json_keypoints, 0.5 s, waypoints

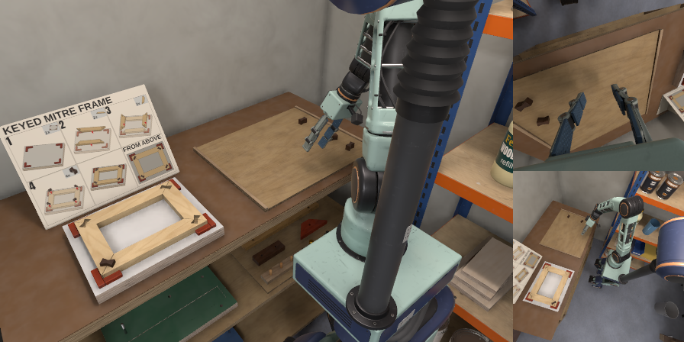R 402 -199 108, 33 25 -91, -3 97 25, 60. Base. Camera -281 518 732, 65 -46 -60, -60 -80 -4
{"arm": {"points": [362.3, -228.5, 216.8, 403.2, -237.7, 97.4, 401.0, -159.9, 117.7]}, "base": [0.0, 0.0, 0.000]}

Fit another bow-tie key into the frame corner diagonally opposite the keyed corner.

{"arm": {"points": [355.7, -370.8, 197.1, 410.0, -400.5, 86.7, 396.9, -321.2, 88.2]}}
